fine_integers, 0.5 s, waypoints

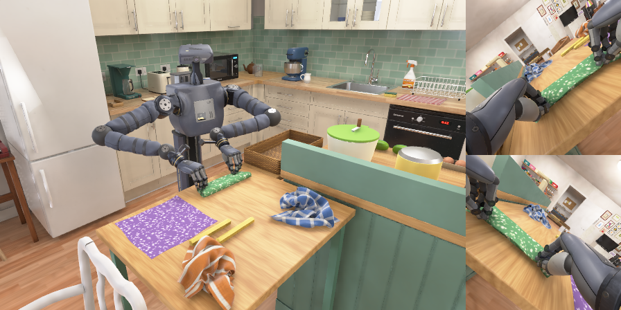R 506 -254 25, 39 21 -90, 84 33 44, 0, tips 16 44 124, 25 51 126, 5 51 125, -13 47 122, -28 49 109. L 477 -78 24, 43 -8 -90, -90 4 -44, 0, tips 13 -43 124, 20 -50 125, 4 -53 126, -12 -47 122, -28 -49 109. Base. Camera 1550 -850 679, -74 54 -40, 59 81 -2
50594,-25437,2482,16037,23774,5909,0,1581,4402,12440,2542,5069,12584,502,5130,12545,-1283,4678,12175,-2796,4880,10871,47744,-7815,2424,-19332,20538,-5243,0,1346,-4332,12402,1990,-4954,12523,414,-5262,12647,-1205,-4686,12195,-2784,-4911,10912,0,0,0

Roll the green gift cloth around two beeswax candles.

49973,-25582,2162,16334,24165,5158,0,1862,7180,11049,1882,3409,11819,507,4368,12168,-1282,4672,12175,-2792,4884,10871,47122,-7912,2135,-19735,20936,-4589,0,1865,-7129,10983,1948,-3298,11742,514,-4200,12085,-1205,-4679,12195,-2777,-4907,10912,0,0,0
